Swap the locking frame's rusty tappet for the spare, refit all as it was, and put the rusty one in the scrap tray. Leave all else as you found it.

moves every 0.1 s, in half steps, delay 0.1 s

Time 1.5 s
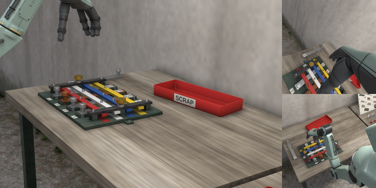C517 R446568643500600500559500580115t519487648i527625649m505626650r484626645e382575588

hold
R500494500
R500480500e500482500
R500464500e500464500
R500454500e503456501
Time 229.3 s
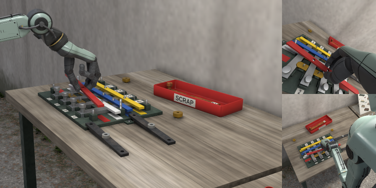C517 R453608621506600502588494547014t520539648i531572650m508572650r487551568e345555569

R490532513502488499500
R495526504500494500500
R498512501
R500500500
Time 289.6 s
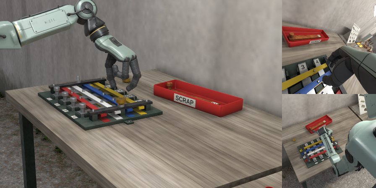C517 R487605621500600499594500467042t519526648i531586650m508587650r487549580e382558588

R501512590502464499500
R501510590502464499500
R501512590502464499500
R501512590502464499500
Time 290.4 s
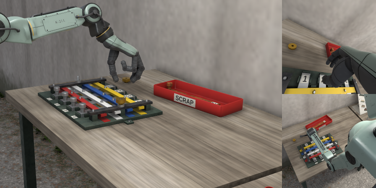C517 R487610661500600499598500522042t519525648i531586650m508587650r487549580e391553600

R503510589503464501500
R503510589502464499500
R503512589502464499500
R502512587502464499500
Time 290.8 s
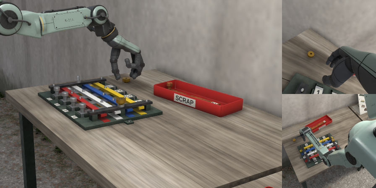C517 R488613681500600499588501548042t519525648i531586650m508587650r487549580e399546609

R502510581502468499500
R503508574502470499500
R502506559502476499500
R501506540502484499500
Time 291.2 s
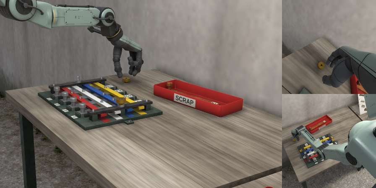C517 R488615699500600499574500568042t519525648i531586650m508587650r487549580e408536620

R500506522502492499500
hold
R500500500501500502500
hold
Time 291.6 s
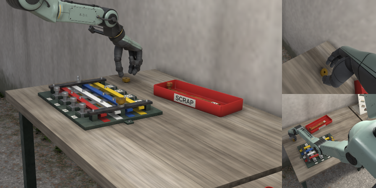C517 R488616703500600500570500572042t519525648i531586650m508587650r487549580e410533623

hold
hold
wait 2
R500498500
Re496522495
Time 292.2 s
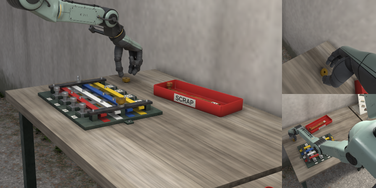C517 R488616703500600500570500572042t519525648i531586650m508587650r487549580e410533623

Re493538492
Re493540492
R502498499e495532493
Re497524497
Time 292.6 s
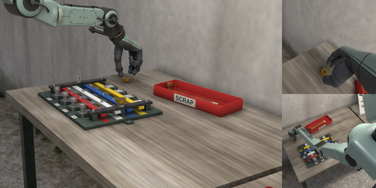C517 R488616703500600500570500572042t519525648i531586650m508587650r487549580e409541621

hold
hold
hold
hold
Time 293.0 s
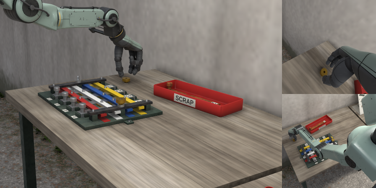C517 R488616703500600500570500572042t519525648i531586650m508587650r487549580e408542621

hold
R498512501
R496524501t500501500i500499500m500499500
R496528500502498499500t500504500i500495500m500495500
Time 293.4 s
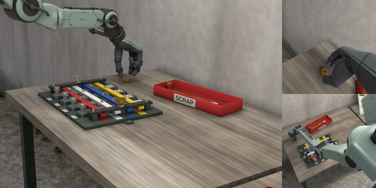C517 R488619703500600500570501572042t519526648i531586650m508586650r487549580e409541621

R498524501t500508500i500492500m500492500
R497516499t500510500i500490500m500490500
Rt500510500i500490500m500489500
Rt500497500i500498500m500499500
